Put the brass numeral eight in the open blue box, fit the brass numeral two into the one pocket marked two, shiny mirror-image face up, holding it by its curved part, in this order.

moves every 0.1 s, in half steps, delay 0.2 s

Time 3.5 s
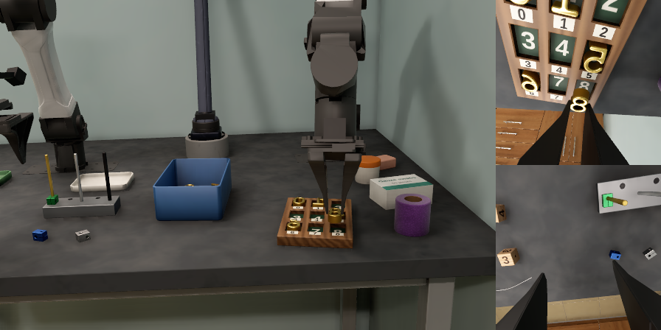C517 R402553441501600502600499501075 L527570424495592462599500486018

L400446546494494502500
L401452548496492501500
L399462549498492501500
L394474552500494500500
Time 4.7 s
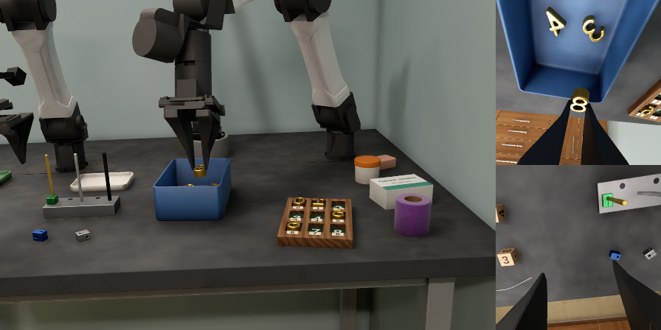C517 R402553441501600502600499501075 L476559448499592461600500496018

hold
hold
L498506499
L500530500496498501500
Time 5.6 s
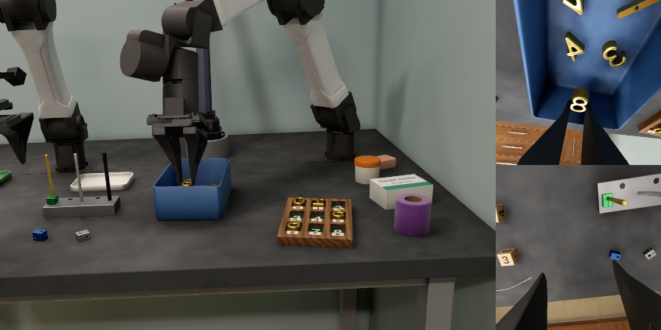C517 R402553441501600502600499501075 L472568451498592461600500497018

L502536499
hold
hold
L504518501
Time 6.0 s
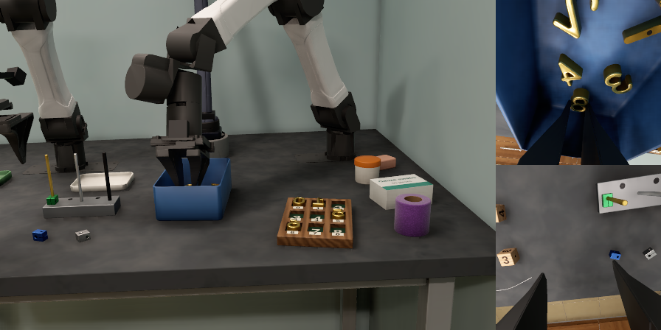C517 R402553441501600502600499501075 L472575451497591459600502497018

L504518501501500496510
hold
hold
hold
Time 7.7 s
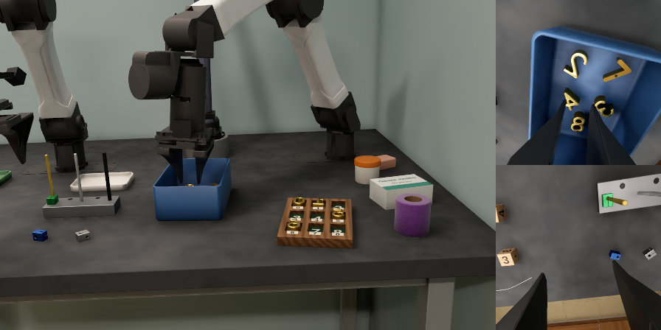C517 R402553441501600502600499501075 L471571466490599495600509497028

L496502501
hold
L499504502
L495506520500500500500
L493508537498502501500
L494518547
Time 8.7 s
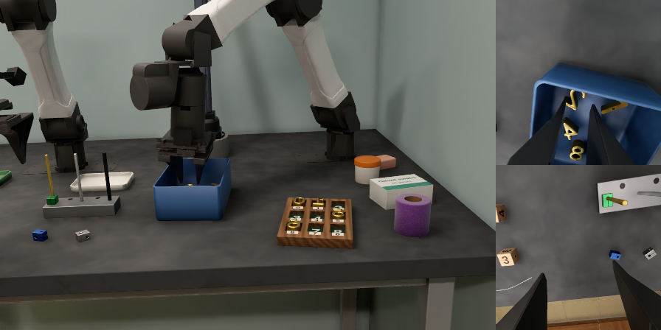C517 R402553441501600502600499501075 L470574475490599502599510497028

L498498501
hold
L499496502
L501498504
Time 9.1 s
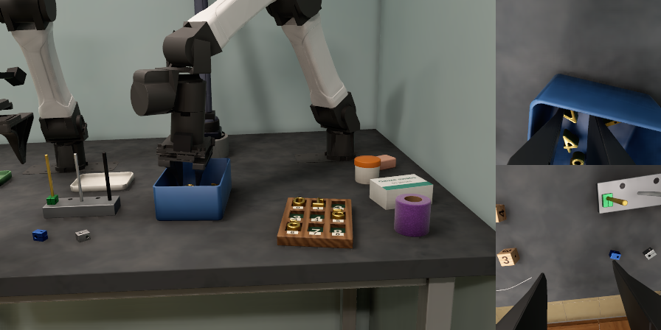C517 R402553441501600502600499501075 L469576476489599501599511496028

L506506509501500498500
L511512512504500493500
L509510510
hold
hold
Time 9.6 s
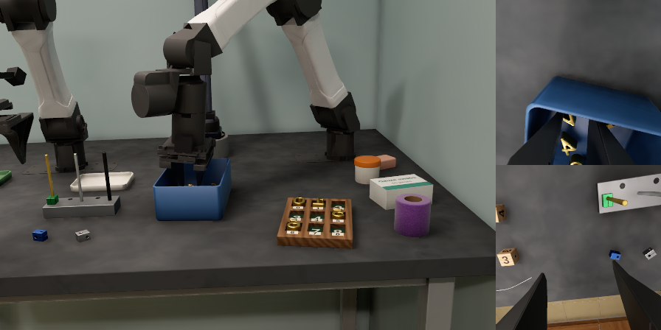C517 R402553441501600502600499501075 L470577477490599502599510496028

L506510507503498495472
hold
hold
hold
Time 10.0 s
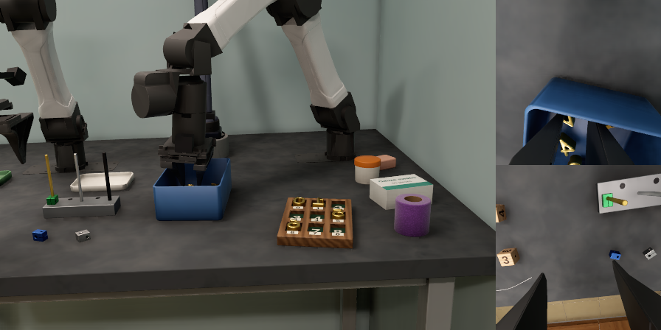C517 R402553441501600502600499501075 L470577477490600502599510497018

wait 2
L506472498500500500500
L512434489497500503500
L529406476497496503500
L550396462495492503500
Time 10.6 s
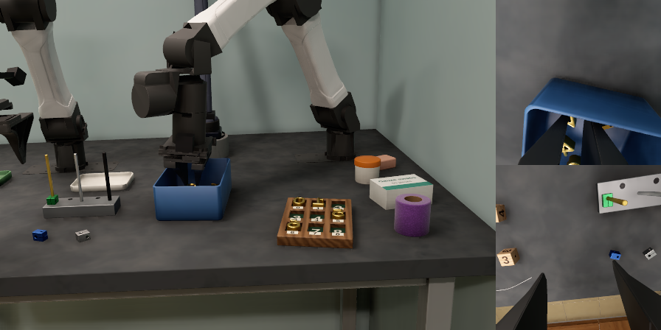C517 R402553441501600502600499501075 L471576477491600503600509497017

L577410455496490501500
L597432458498490499500
L602458455498490499500
L600478449496488499500
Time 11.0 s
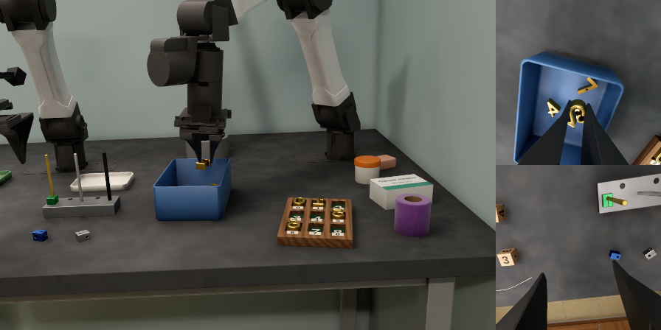C517 R402553441501600502600499501075 L481563472492600502600508501017

L607494451498488499500
L615504456499488496500
L618518455501490496500
L618528453503490495500
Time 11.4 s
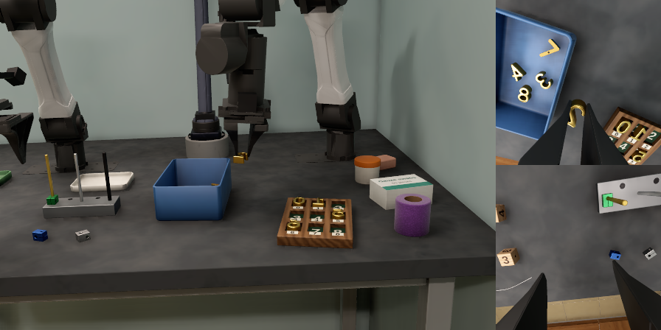C517 R402553441501600502600499501075 L498560464493600501599507508017

L617530451503490495500
L614532452501488496500
L601540457503490495500
L587548467503492497500
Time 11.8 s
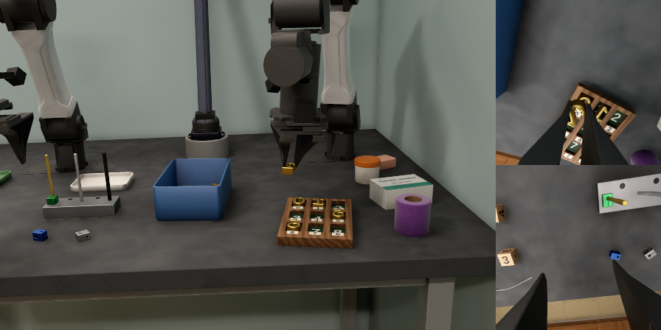C517 R402553441501600502600499501075 L517563456495600501599505515017

L561550480505494497500
L537544490
L517532495
L508520500502500499500
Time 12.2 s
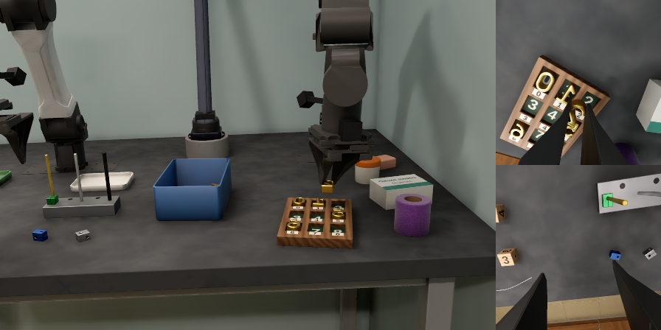C517 R402553441501600502600499501075 L530570450497600501598503520017

hold
hold
L511506503496494501500
L517504504490488501500
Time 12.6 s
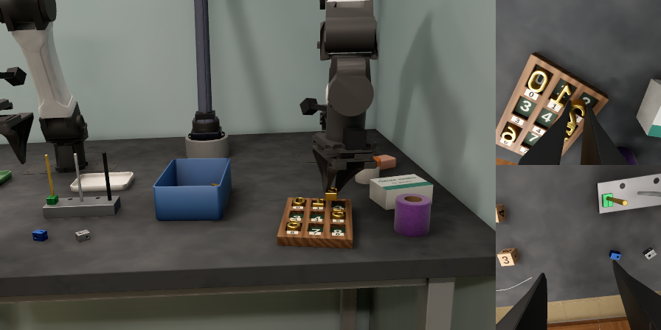C517 R402553441501600502600499501075 L531572449497600501598503520017

L517504504490488501500
L513502501490492501500
hold
L504498499
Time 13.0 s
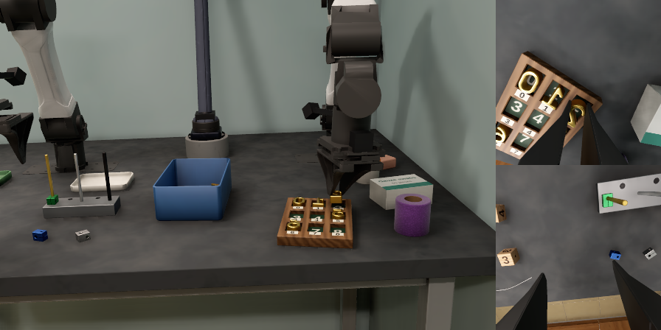C517 R402553441501600502600499501075 L534574450497600498597504525017

hold
hold
L502506499501498502500
L502516501503500503500
L505520503
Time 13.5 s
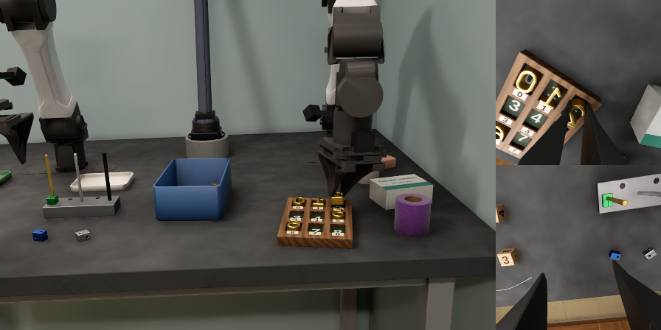C517 R402553441501600502600499501075 L534574450496600496597504525017

L505522503
hold
hold
hold
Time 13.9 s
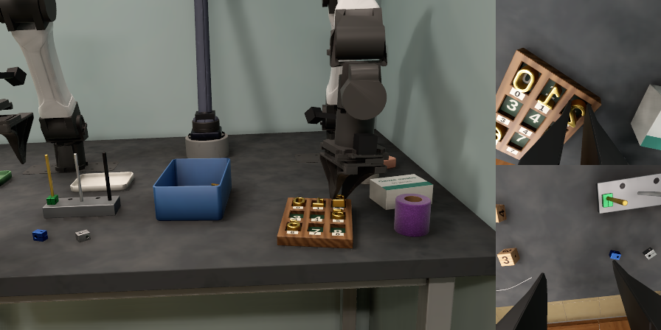C517 R402553441501600502600499501075 L534576450495600496597505525017

L503510505502500501510
hold
hold
L501510504
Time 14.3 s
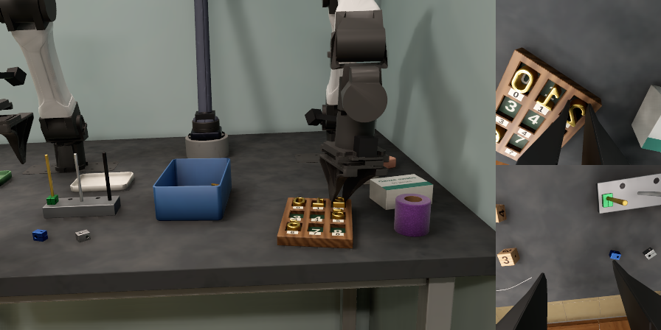C517 R402553441501600502600499501075 L534576449495600496597506525027

L501504504
L502478499501502502500
L503450495496502501540
L503426503494500502540
L504414514492500502535
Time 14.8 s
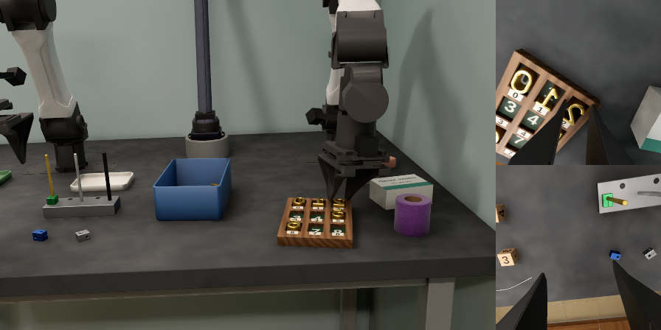C517 R402553441501600502600499501075 L535575450495600497597506525029

L505410528
L507412535
L507422535
L506436530
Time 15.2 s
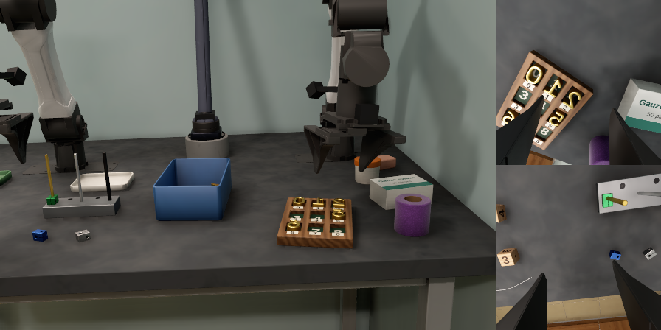C517 R402553441501600502600499501075 L535563453495600496597506525075

L505458517
hold
hold
L499488498
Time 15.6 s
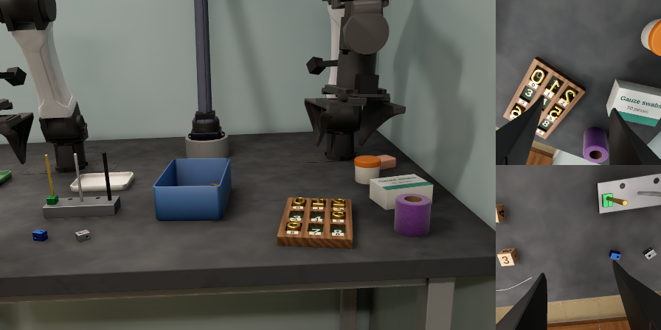C517 R402553441501600502600499501075 L536554458495600496597506525075

hold
hold
hold
hold
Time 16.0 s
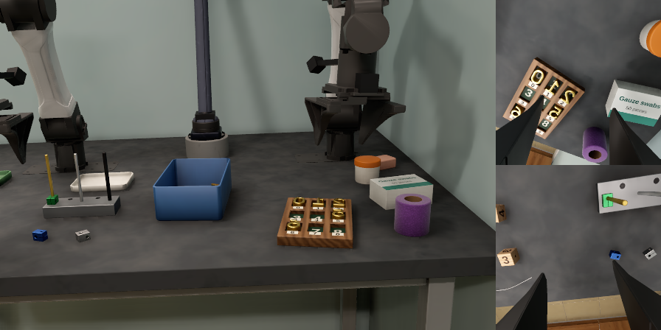C517 R402553441501600502600499501075 L536554459495600496597506525075

hold
hold
hold
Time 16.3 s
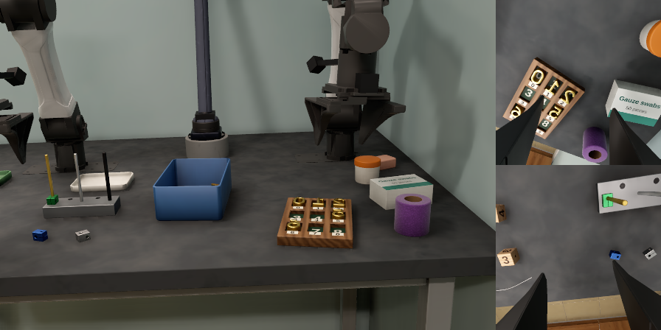C517 R402553441501600502600499501075 L536554459495600496597506525075

hold
hold
hold
hold
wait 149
done
